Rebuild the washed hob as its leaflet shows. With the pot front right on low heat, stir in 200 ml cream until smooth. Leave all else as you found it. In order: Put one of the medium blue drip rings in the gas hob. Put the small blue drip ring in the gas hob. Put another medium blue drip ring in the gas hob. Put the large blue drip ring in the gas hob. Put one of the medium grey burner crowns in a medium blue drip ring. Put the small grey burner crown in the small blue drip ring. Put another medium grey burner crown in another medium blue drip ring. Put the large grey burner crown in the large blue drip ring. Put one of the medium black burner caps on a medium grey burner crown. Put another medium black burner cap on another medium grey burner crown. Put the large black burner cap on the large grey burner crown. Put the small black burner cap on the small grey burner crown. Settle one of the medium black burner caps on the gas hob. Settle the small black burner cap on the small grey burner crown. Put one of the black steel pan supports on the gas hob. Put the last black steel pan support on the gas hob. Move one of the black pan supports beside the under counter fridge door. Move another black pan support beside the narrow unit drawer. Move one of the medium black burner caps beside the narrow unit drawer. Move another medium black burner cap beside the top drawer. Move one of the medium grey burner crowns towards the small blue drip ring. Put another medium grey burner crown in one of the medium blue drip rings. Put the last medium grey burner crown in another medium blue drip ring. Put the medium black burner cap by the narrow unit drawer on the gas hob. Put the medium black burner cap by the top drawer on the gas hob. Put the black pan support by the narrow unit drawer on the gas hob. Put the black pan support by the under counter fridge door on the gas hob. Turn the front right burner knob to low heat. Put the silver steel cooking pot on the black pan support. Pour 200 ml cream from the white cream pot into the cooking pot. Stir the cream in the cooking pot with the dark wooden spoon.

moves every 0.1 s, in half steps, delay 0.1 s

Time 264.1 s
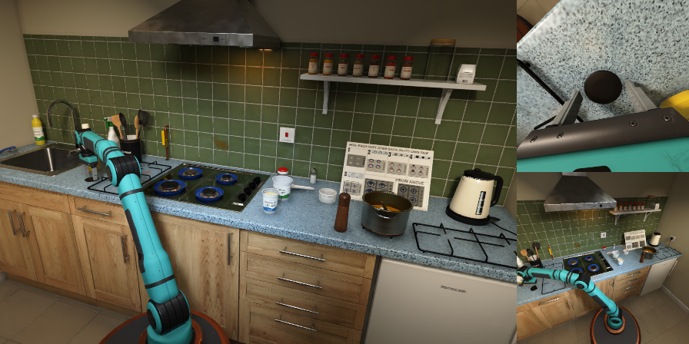C521 R277678673500600501420499561079

R603428476500488500500
R633430470500484500500
R651432464500480500505
R662436463500480500500
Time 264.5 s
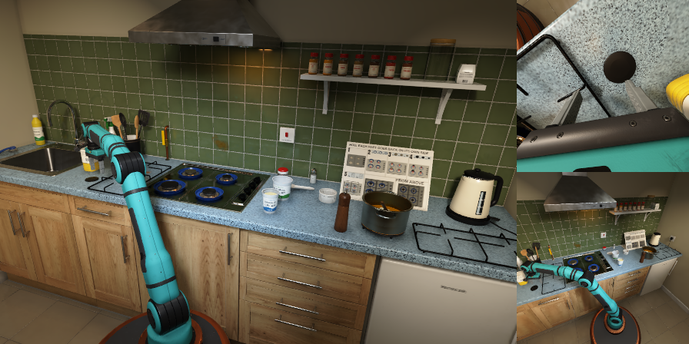C521 R291667670500600500417499556079

R666444462500480498500
R671456461500480498500
R673468461500478498500
R675480460500478498500
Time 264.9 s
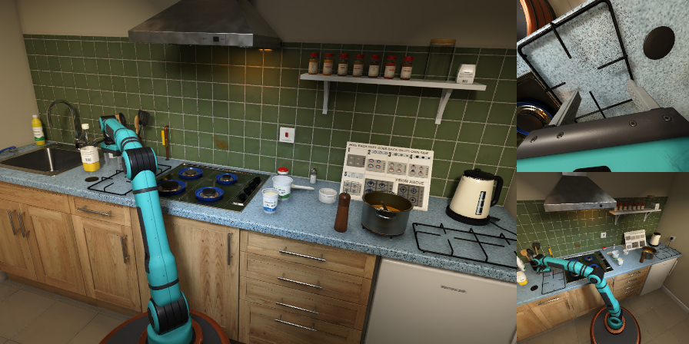C521 R317658665499600500411499546084

R675490460500478498500
R677498460500480498500
R677504460500480500500
R677506460500480500500
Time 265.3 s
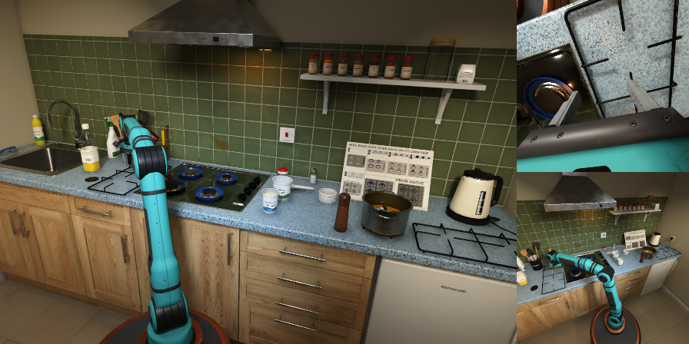C521 R346656659500600500406499535084

R677506460500480498500
R677506462500480498500
R677506462500480498500
R677506460500480498500
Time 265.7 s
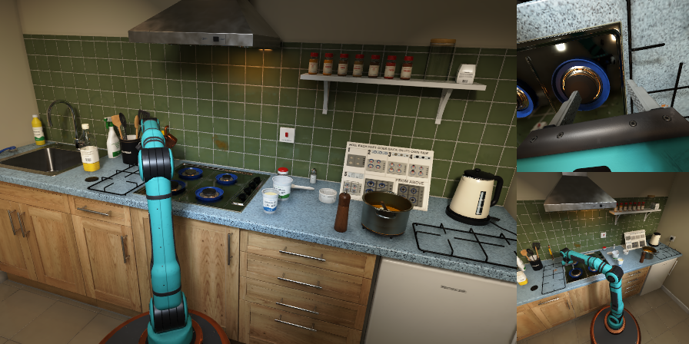C521 R374658653499600500403499524084

R677506460500480498500
R677506460500480498500
R677506462500480498500
R677506462500480498500
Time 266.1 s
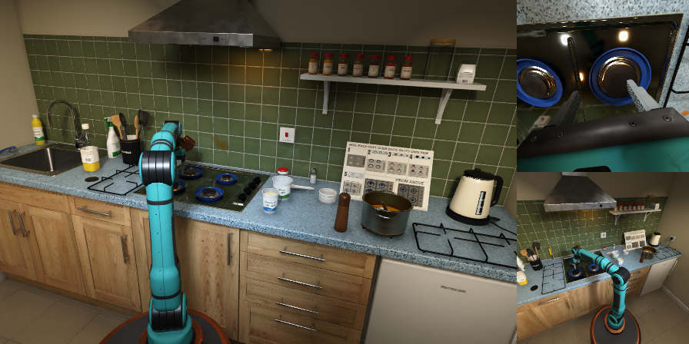C521 R402659647499600500401499513084

R673506461500480498500
R660504464500482498500
R640504469500484498500
R607502477500488498500
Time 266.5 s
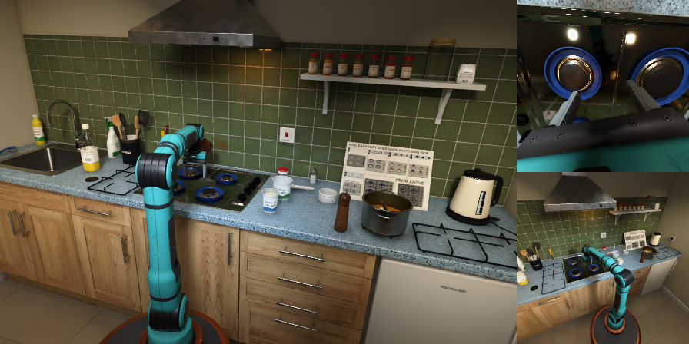C521 R430660641499600500400499502084

R574502484501490496500
R544500490
hold
hold
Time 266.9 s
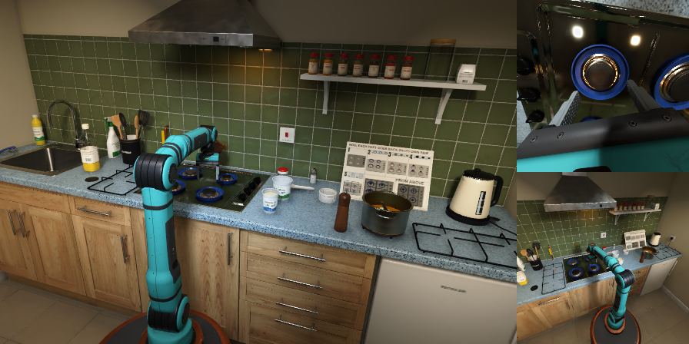C521 R444661638500600500400500495084

R500498498500500500500
hold
hold
R500510498
R499524498
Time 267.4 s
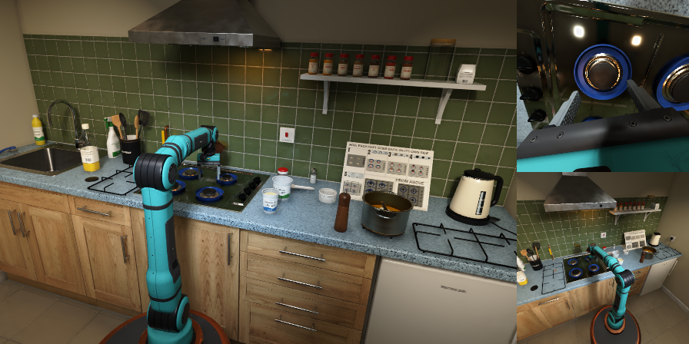C521 R445661638500600500400500495084

R499546498
R499560498
R499564498
R499560498
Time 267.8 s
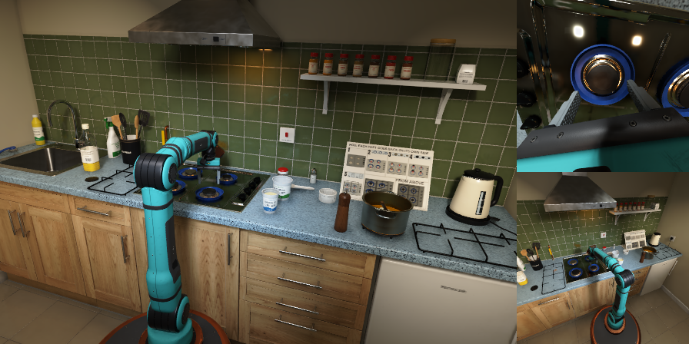C521 R445669638500600500400500495084

R499550498
R499540498
R499526498
hold
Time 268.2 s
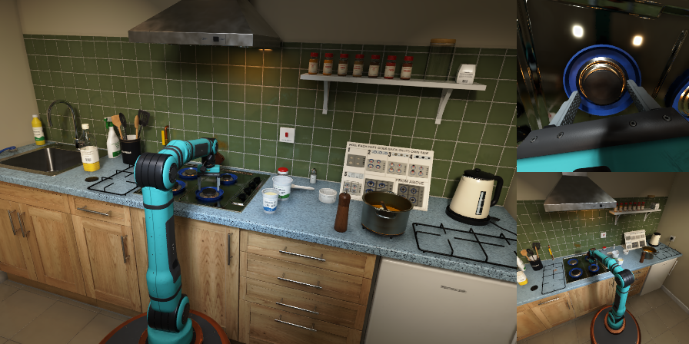C521 R445677638500600500400500495084

R500502498
hold
R501498496500500500460
R500496498500500500460
R500496498500500500460
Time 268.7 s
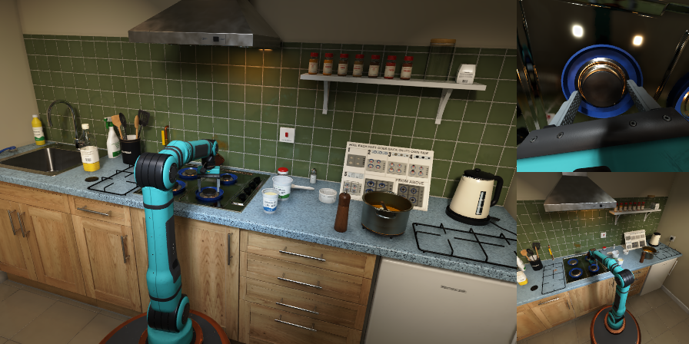C521 R445678638500600500400500495084

R500496498500500500490
R499498498500500500490
R499498498500500500490
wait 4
R501482496
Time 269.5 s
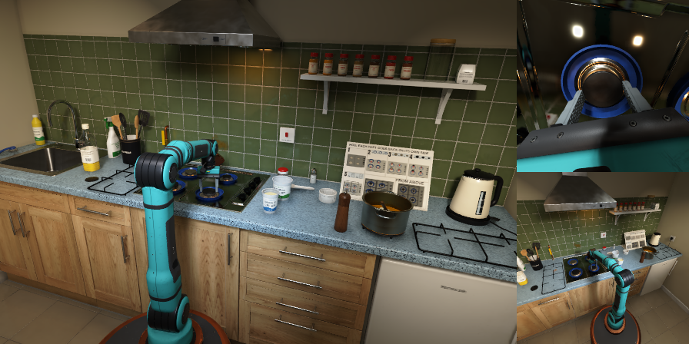C521 R445678638500600500400500495069

R505468495
R519448488500504500500
R538438479500508500500
R570434460500512500500
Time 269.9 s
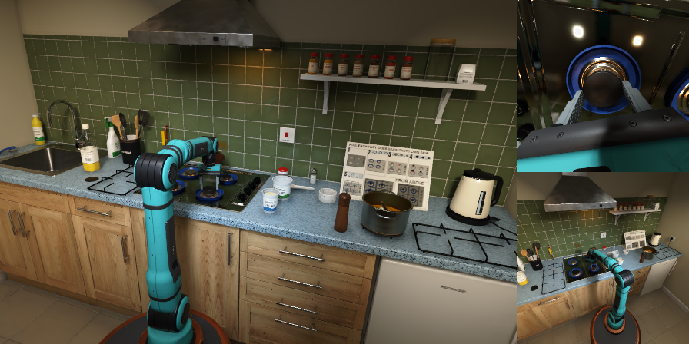C521 R446674637500600500400500496069

R601436443500516500500
R627436429500520500500
R641438424500522500500
R646436421500524498500
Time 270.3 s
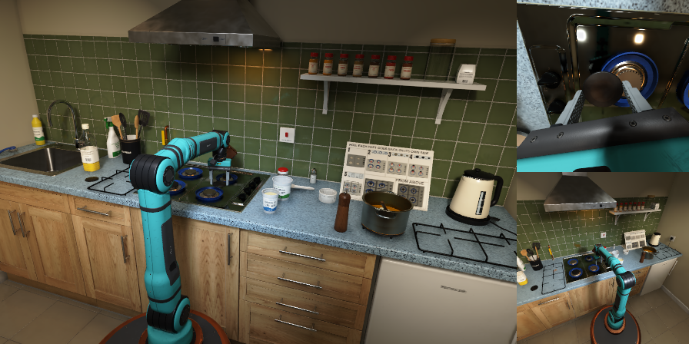C521 R462664629499600500400499505069

R646436419499524498500
R649438418499524498500
R649436418499524498500
R651438418499524498500
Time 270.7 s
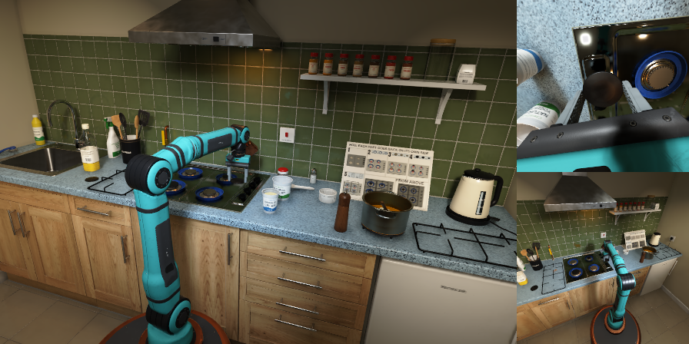C521 R485654617499600501402499519069

R649438418499524498500
R651442418499524498500
R651448418499526498500
R653470417499526498500
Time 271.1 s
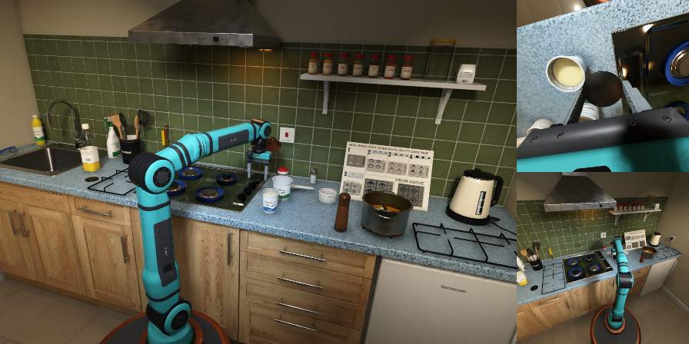C521 R509644604499600501405499532069

R653496417498528500500
R649532418498528500500
R641564422498528500500
R629592429499526498500
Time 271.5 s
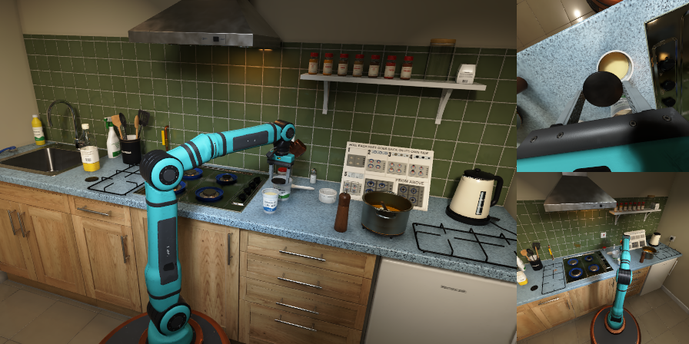C521 R533644591499600501411498546069

R618606435499524498500
R601606445499522498500
R582598455499518498500
R555578469499512498500
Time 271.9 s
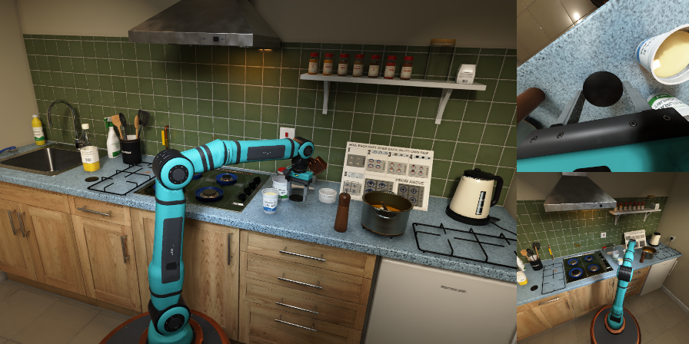C521 R552660581499600501418499558069

R532560481
R512536493
hold
hold
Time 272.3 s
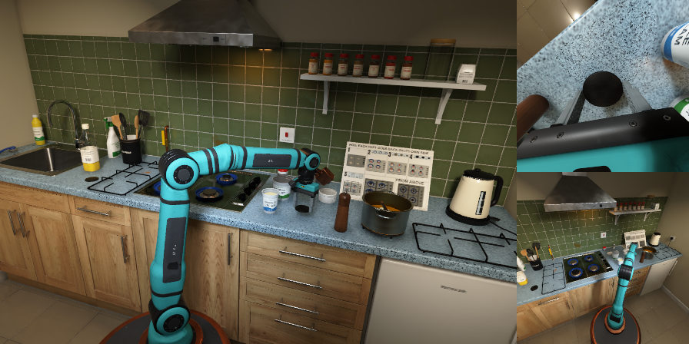C521 R558670578500600500421500561069

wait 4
R496496501
hold
hold
R496506501
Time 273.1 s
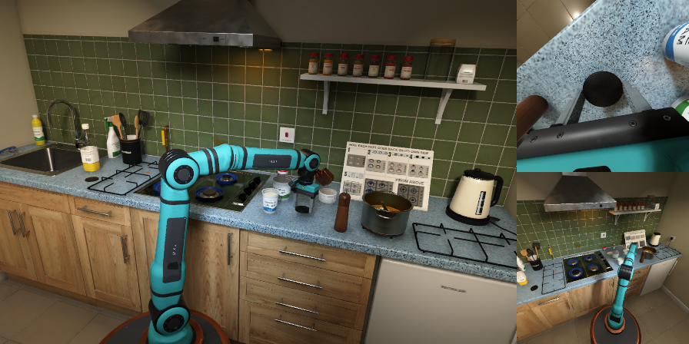C521 R558671578500600500421500561069

R496516499
R496532499
R496542499
R498542500
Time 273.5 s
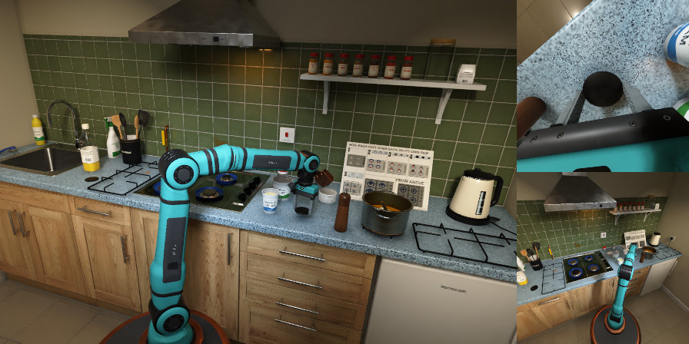C521 R558673578500600500421500561069

R498536500
R498528500
R498522500
R498514501
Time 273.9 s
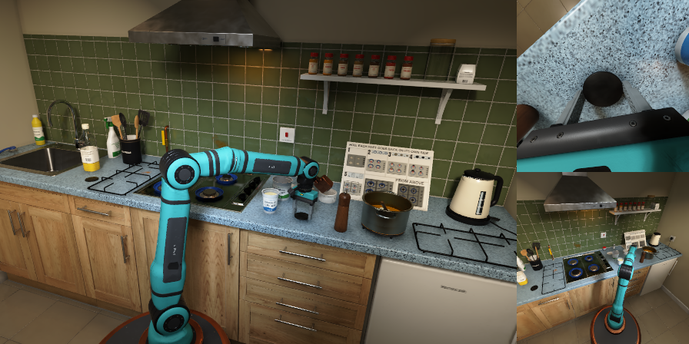C521 R558680578500600500421500561069

R496506499500500500510
hold
R496500499
hold
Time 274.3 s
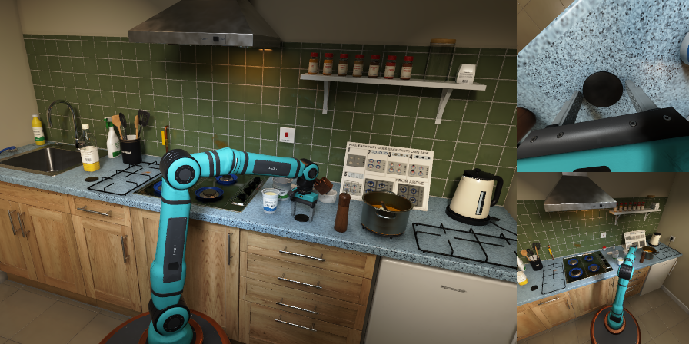C521 R557682578500600500421500561079

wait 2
R498486500
R498470500
R498446500
R498424500500498500500
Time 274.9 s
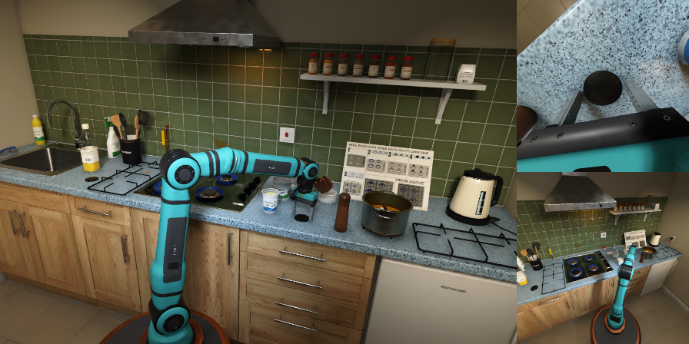C521 R558680578500600500421500561079

R498398500500492500500
R496378501500488500500
R482358508500482500500
R460354519500478500503
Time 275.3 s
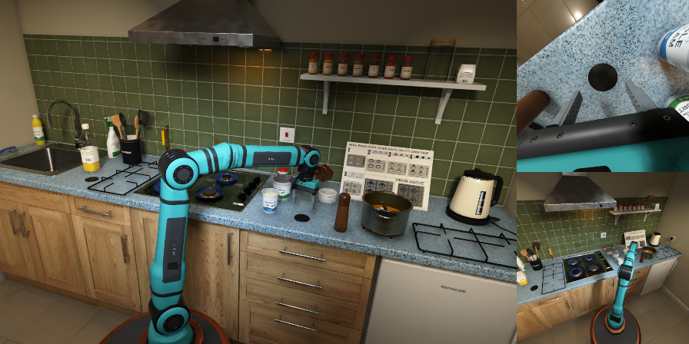C521 R558664578500600500418500557079

R420380540500474500500
R384418559500474500500
R358458573500476500500
R346482581500476500500
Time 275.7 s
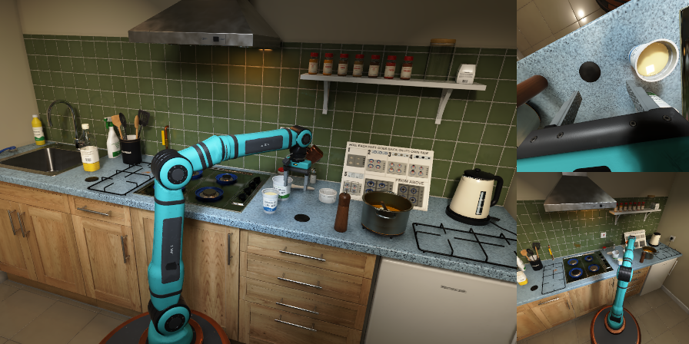C521 R545646585500600500411500545082

R341494582500478500500
R339498581501478502500
R341498582501478502500
R341500582501478502500
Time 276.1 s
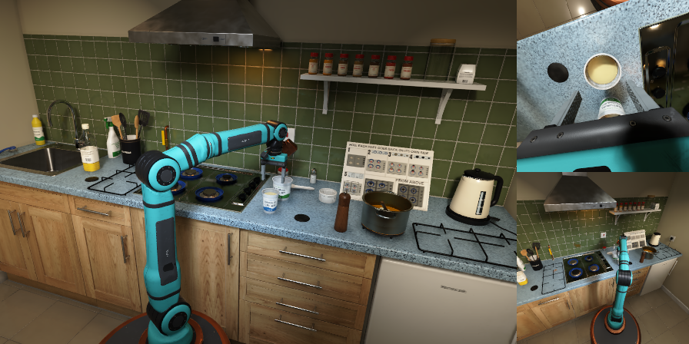C521 R521644598500600500406501534082

R341506584501478502500
R339512583502478500500
R341518582502478500500
R342526580501478502500
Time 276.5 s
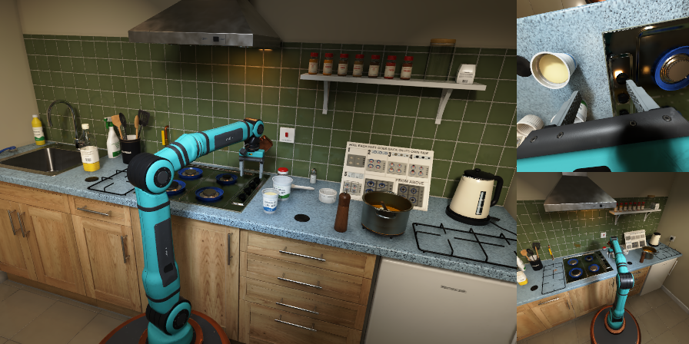C521 R496645611501600500402501522082

R344534580501478502500
R346542581501478502500
R348552577501478502500
R353556574501478502500
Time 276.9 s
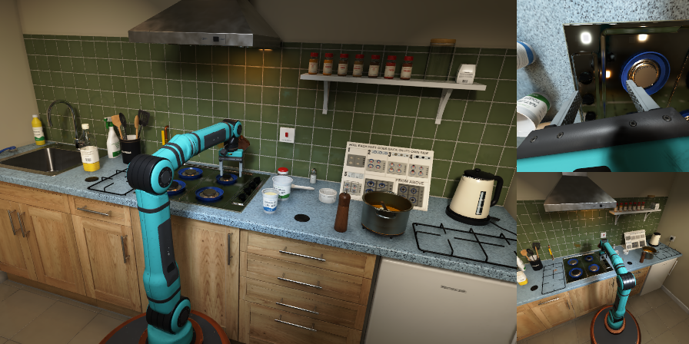C521 R471651624501600500400501509082

R368558566501480502500
R387554556501482502500
R415542543501488502500
R439532530501492502500
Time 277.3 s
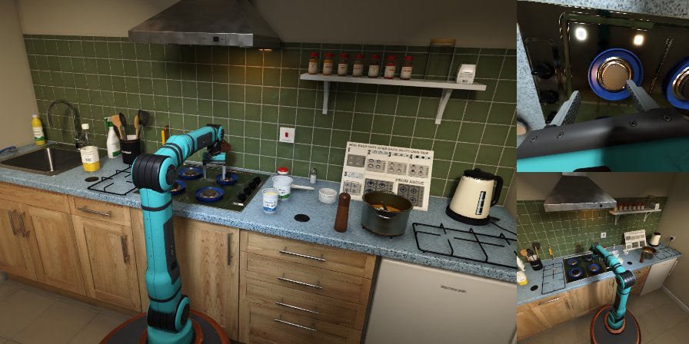C521 R451660635500600500400500498082

R465518518
hold
hold
hold
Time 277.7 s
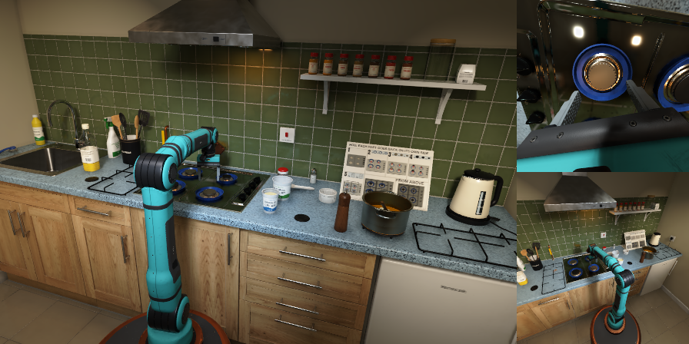C521 R445663638500600500400500496082

hold
hold
hold
R503498495
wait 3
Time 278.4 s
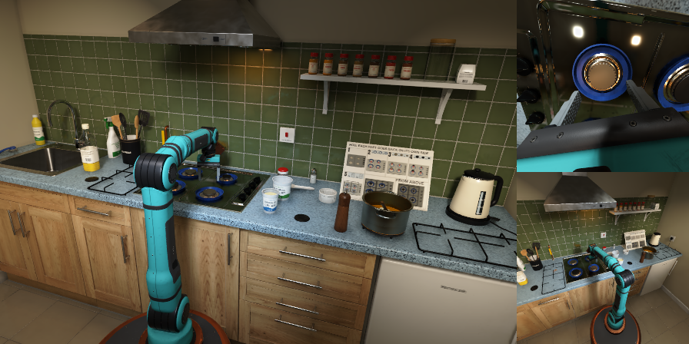C521 R445663638499600500400499496082

hold
R500510498
R500526498500498498500
R500548498
R500564498
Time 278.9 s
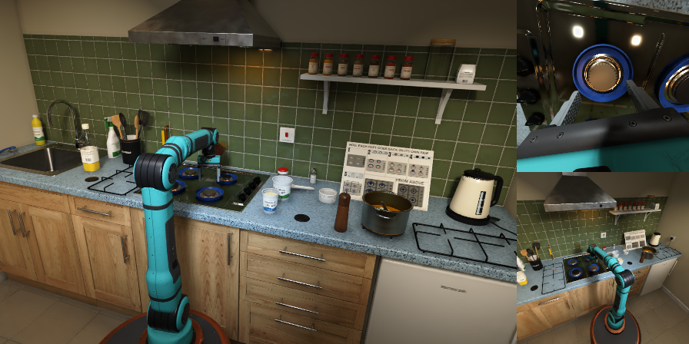C521 R445665638499600500400500496082

R500568498
R500562498
R500552498
R499540496
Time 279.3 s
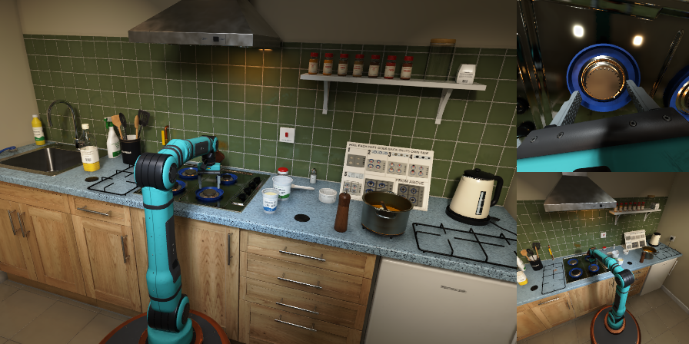C521 R445675638500600500400500495082

R500526498
hold
hold
hold
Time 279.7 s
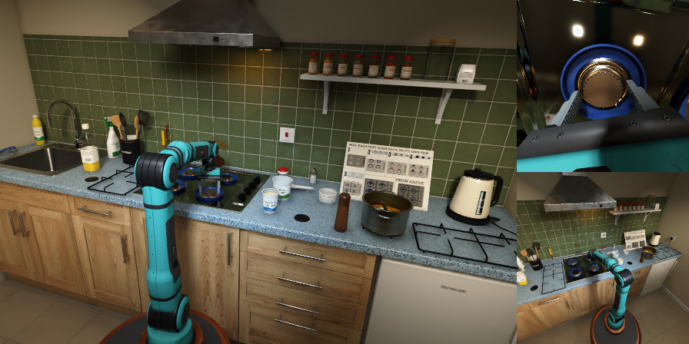C521 R445681638500600500400500495082

R499498496500500500460
R499498496500500500460
R499498498500500500460
R500498498500500500490
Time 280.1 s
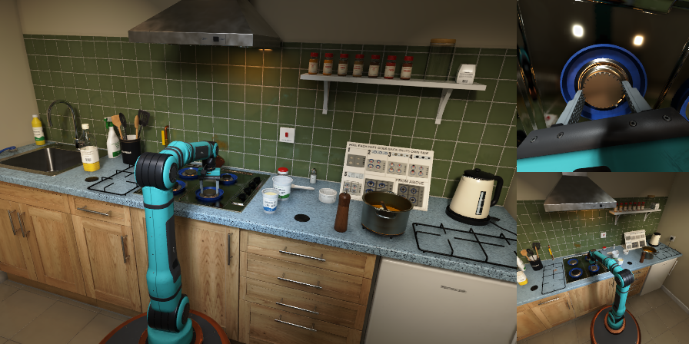C521 R445681638500600500400500495067

R500498498500500500490
R500498498500500500490
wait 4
R504488491
R508476485
R512456486500502500500
R513444497500506500500
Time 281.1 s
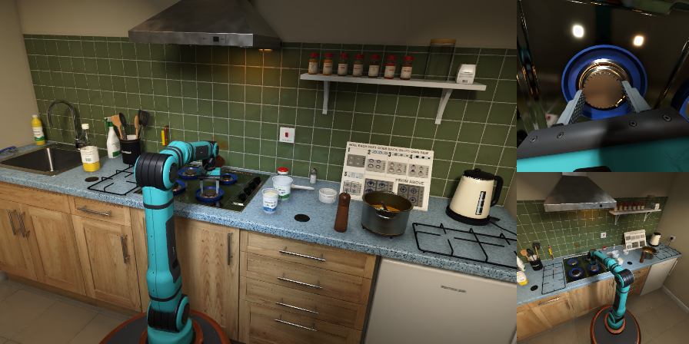C521 R446680637500600500400500495067

R510448533500514500500
R504460575500524500500
R498470615500534500500
R494474637500540500500
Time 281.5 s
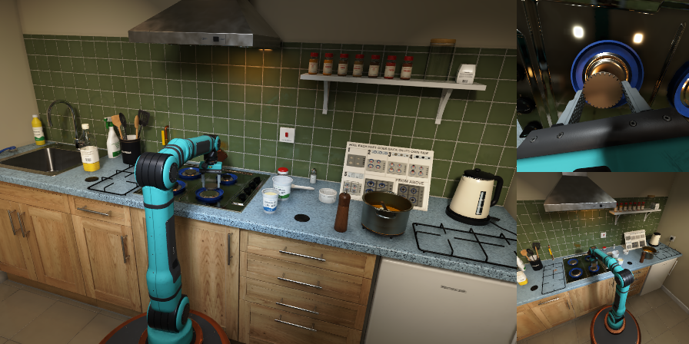C521 R448672641500600500400500502067

R493478634500542498500
R495484616500536498500
R496500580502526500500
R499514545502514500500
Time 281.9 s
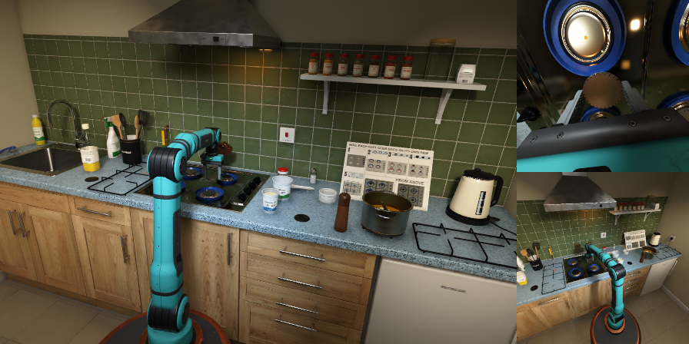C521 R447669663501600499403501524067

R499516518
hold
hold
hold
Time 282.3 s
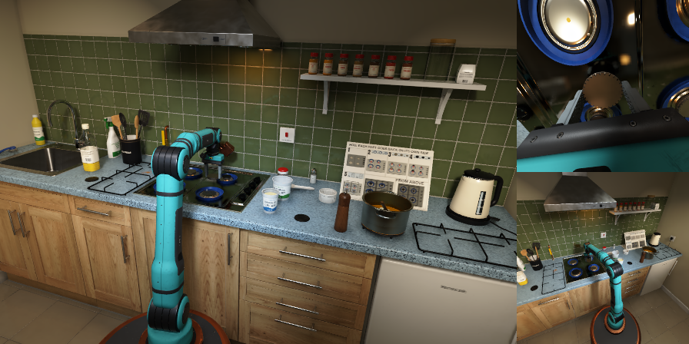C521 R446671669500600500404500530067

hold
R501506496
R501516496
R501532496
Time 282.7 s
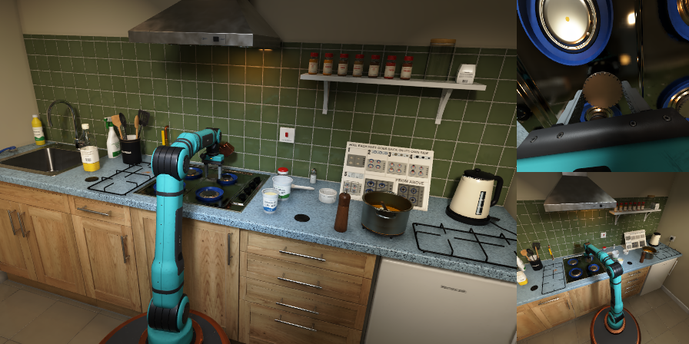C521 R446672669500600500404500529067

R500540498
R500542498
R500536498
R499528496
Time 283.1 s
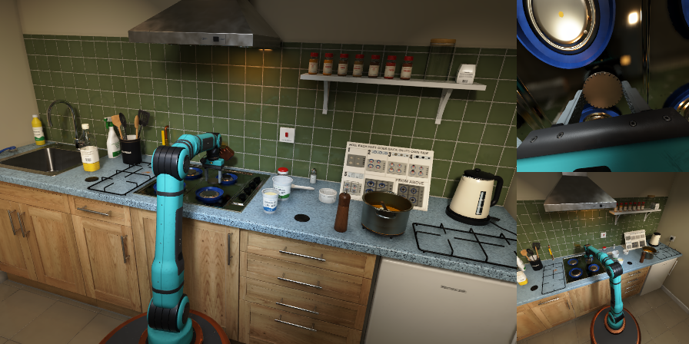C521 R447678669500600500404500529067

R499522498
R500514498
R500506498500500500510
hold
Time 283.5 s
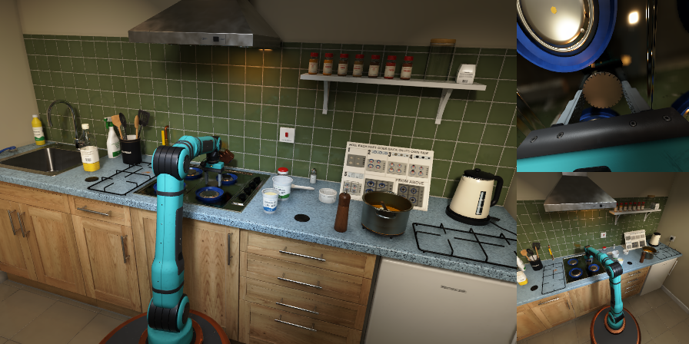C521 R446682669500600500404500529067

hold
hold
hold
hold
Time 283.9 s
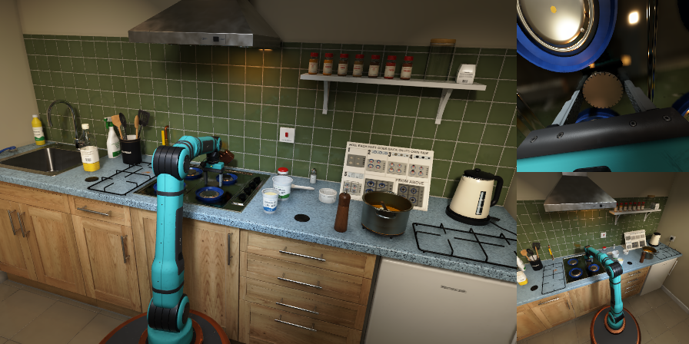C521 R446682669500600500404500530077

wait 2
R500482498
R498466500
R487446509500494500500
R471436526500486500500
R443438556500472500500
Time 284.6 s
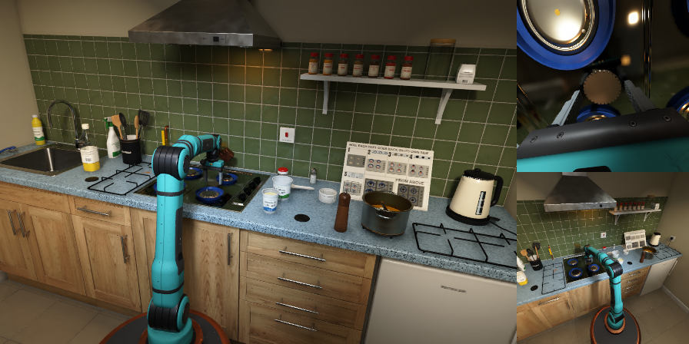C521 R446679669500600500404500529077

R415446582500458500500
R393452605500448500500
R379454618500442500506
R374454623500438502500
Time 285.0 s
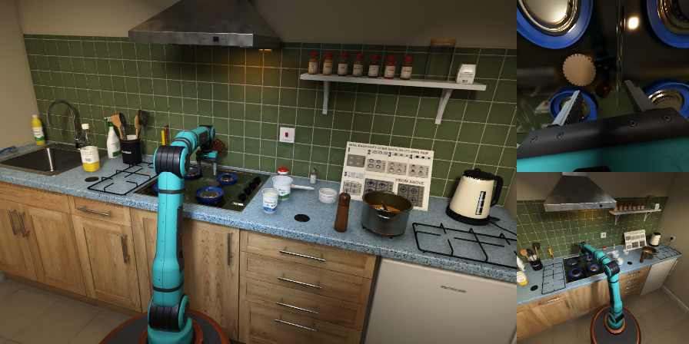C521 R435669680501600500400501510077

R375454621500438502500
R385460613500442502500
R401468597501450502500
R435492568501466502500
